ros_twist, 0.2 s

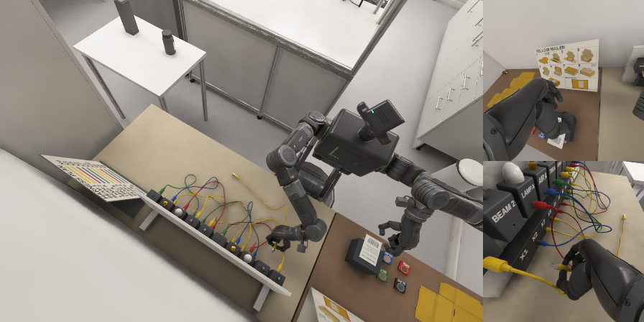R 643 -98 63, 51 11 -86, -4 -99 -15, 2, tips 17 34 106, 19 57 108, 7 45 62, -10 43 56, -22 41 51. L 471 178 320, 16 -23 -96, -82 -58 0, 12, tips 17 -28 107, 17 -66 108, 6 -43 74, -10 -40 66, -21 -39 59. Base. Camera 848 -255 1105, -42 -16 -89, -51 85 9

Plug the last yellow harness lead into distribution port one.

right_twist: {linear: {x: 0.151, y: -0.003, z: -0.067}, angular: {x: 0.00, y: 0.02, z: 0.00}}
right_gripper: {position: 0.000}
right_thumb: {thumb_x: 0.000, thumb_y: 0.000, thumb_z: 0.000}
right_index: {index_x: 0.000, index_y: 0.000, index_z: 0.000}
right_middle: {middle_x: 0.000, middle_y: 0.000, middle_z: 0.000}
right_ring: {ring_x: 0.000, ring_y: 0.000, ring_z: 0.000}
right_little: {little_x: 0.000, little_y: 0.000, little_z: 0.000}
left_twist: {linear: {x: 0.002, y: 0.000, z: -0.001}, angular: {x: 0.00, y: 0.00, z: 0.00}}
left_gripper: {position: 0.012}
left_thumb: {thumb_x: 0.000, thumb_y: 0.000, thumb_z: 0.000}
left_index: {index_x: 0.000, index_y: 0.000, index_z: 0.000}
left_middle: {middle_x: 0.000, middle_y: 0.000, middle_z: 0.000}
left_ring: {ring_x: 0.000, ring_y: 0.000, ring_z: 0.000}
left_little: {little_x: 0.000, little_y: 0.000, little_z: 0.000}
cmd_vel: {linear: {x: 0.000, y: 0.000}, angular: {z: 0.00}}
